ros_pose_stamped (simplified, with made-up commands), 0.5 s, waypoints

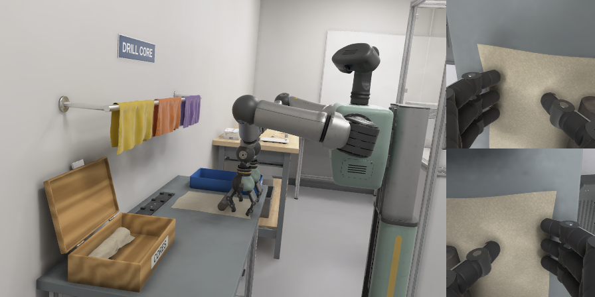R 448 -214 18, 0 -1 -100, -100 -2 1, 44, tips 0 -32 145, 23 30 146, 0 30 146, -23 29 146. L 450 -61 18, -1 0 -100, 100 1 -1, 44, tips 0 31 145, 23 -30 146, 0 -30 146, -23 -30 146. Base. Camera 209 1459 534, 21 -96 -17, -97 -23 7
right_pose: {position: {x: 0.4482, y: -0.2138, z: 0.0179}, orientation: {x: 0.715, y: -0.699, z: 0.000, w: 0.004}}
right_gripper: {position: 0.0436}
right_thumb: {thumb_x: 0.0000, thumb_y: -0.0317, thumb_z: 0.1447}
right_index: {index_x: 0.0230, index_y: 0.0298, index_z: 0.1464}
right_middle: {middle_x: 0.0000, middle_y: 0.0297, middle_z: 0.1464}
right_ring: {ring_x: -0.0230, ring_y: 0.0295, ring_z: 0.1463}
left_pose: {position: {x: 0.4502, y: -0.0609, z: 0.0177}, orientation: {x: -0.703, y: -0.711, z: 0.005, w: 0.004}}
left_gripper: {position: 0.0441}
left_thumb: {thumb_x: 0.0000, thumb_y: 0.0314, thumb_z: 0.1446}
left_index: {index_x: 0.0230, index_y: -0.0299, index_z: 0.1464}
left_middle: {middle_x: 0.0000, middle_y: -0.0303, middle_z: 0.1463}
left_ring: {ring_x: -0.0230, ring_y: -0.0300, ring_z: 0.1464}
base: {forward: 0.0000, left: 0.0000, turn_left: 0.000}

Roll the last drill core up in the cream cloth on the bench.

right_pose: {position: {x: 0.4520, y: -0.2139, z: 0.0148}, orientation: {x: 0.715, y: -0.699, z: -0.001, w: 0.004}}
right_gripper: {position: 0.0348}
right_thumb: {thumb_x: 0.0000, thumb_y: -0.0274, thumb_z: 0.1445}
right_index: {index_x: 0.0230, index_y: 0.0250, index_z: 0.1464}
right_middle: {middle_x: 0.0000, middle_y: 0.0250, middle_z: 0.1463}
right_ring: {ring_x: -0.0230, ring_y: 0.0258, ring_z: 0.1462}
left_pose: {position: {x: 0.4532, y: -0.0612, z: 0.0149}, orientation: {x: -0.704, y: -0.711, z: 0.004, w: 0.004}}
left_gripper: {position: 0.0354}
left_thumb: {thumb_x: 0.0000, thumb_y: 0.0275, thumb_z: 0.1446}
left_index: {index_x: 0.0230, index_y: -0.0248, index_z: 0.1464}
left_middle: {middle_x: 0.0000, middle_y: -0.0259, middle_z: 0.1463}
left_ring: {ring_x: -0.0230, ring_y: -0.0250, ring_z: 0.1464}
